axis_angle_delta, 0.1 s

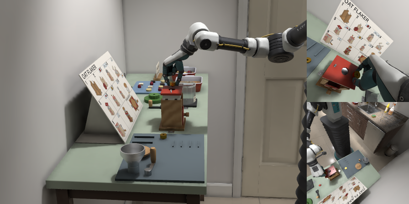R 475 -541 171, 0 0 -100, 94 -35 0, 8, tips 15 31 124, 15 64 125, 6 43 66, -10 41 58, -21 40 53. Base. Camera 728 986 609, -10 -94 -32, -99 12 -4

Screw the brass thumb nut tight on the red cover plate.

position: 0.0 0.0 0.0; rotation: 0.00 0.00 -1.00 27.7; gripper: 0.0; thumb: 0.2 1.5 -0.5; index: 0.3 -1.8 -0.6; middle: 0.0 0.0 -0.2; ring: 0.0 0.0 -0.2; little: 0.0 0.1 -0.1
base: 0.0 0.0 0.0
